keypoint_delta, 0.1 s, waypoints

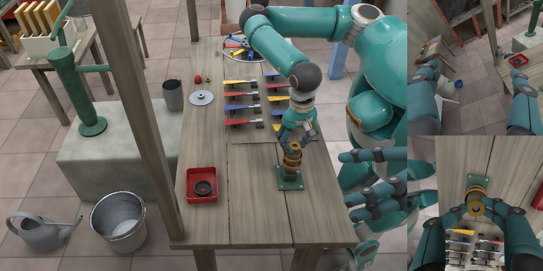R 205 681 613, 2 100 0, -98 2 -21, 24, tips 0 -21 145, 12 19 146, -12 20 146. L 185 389 279, -90 42 9, 27 39 88, 126, tips 0 75 145, 12 -74 147, -12 -74 147. Camera 1657, -6 71 70, 100 9 0

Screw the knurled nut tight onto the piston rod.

R499500499481500473520500527t500521491i500484494m500483494 L500500500
